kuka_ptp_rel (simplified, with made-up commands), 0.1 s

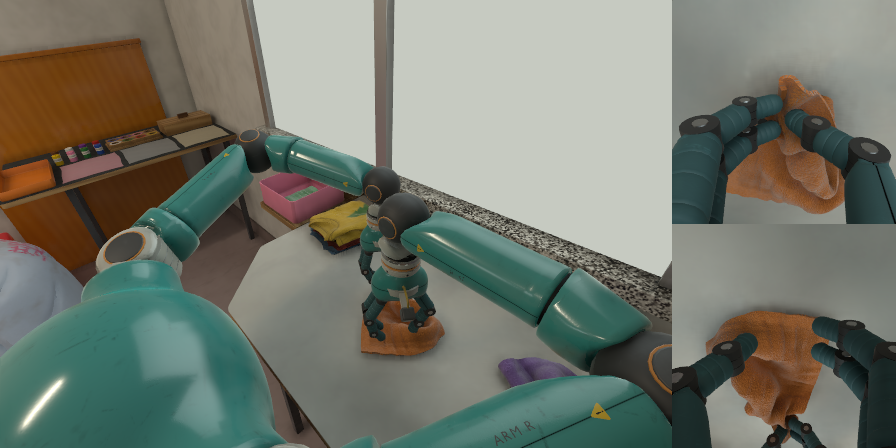R joints 129 61 -71 122 -74 92 127, 413 -78 98, -1 1 -100, -80 59 1, 42, tips 0 -30 145, 12 30 147, -12 30 147. L joints 135 54 -89 99 -75 82 40, 518 61 59, 0 0 -100, 84 -54 0, 2, tips 0 9 143, 12 -9 145, -12 -10 145. Torso joints 275. Base. Camera 106 -339 598, 49 67 -56, 77 -64 -8

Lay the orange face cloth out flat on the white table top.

R: PTP_REL {A1 0.10, A2 -1.98, A3 -0.54, A4 -0.34, A5 -0.65, A6 -0.50, A7 3.10}
R: GRIP(41.9)
L: GRIP(0.0)
